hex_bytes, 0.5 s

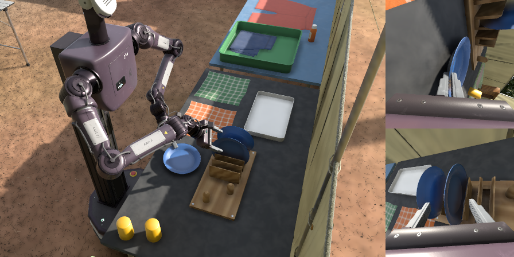R 92 1098 1067, 71 68 21, -5 34 -94, 84. L -117 1231 1164, 40 55 -73, 26 -83 -49, 6. Base. Camera 1267, -2 69 72, 100 2 0

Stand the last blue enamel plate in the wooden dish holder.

7C88796797F47F77F93D5824B907B79848ED9EBFFF800800800
